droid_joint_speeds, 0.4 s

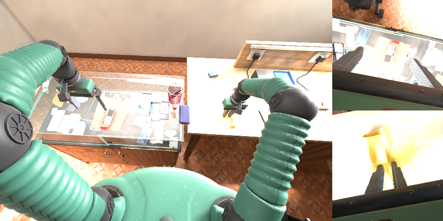R joints 20 55 11 84 -13 42 -9, 556 -312 964, 0 0 -100, -8 100 0, 20. L joints 20 10 -3 108 1 63 -23, 412 341 1210, 0 0 -100, 0 100 0, 110. Torso joints 781. Base. Head 5 60. Camera 101 6 1752, 50 4 -86, 8 -100 0

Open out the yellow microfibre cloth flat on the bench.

[0.02, 0.01, 0.00, -0.03, 0.00, 0.02, -0.02, 0.69, 0.00, 0.00, 0.00, 0.00, 0.00, 0.00, 0.00, 0.00, 0.000, 0.000, 0.000, 0.000, 0.00, 0.00]
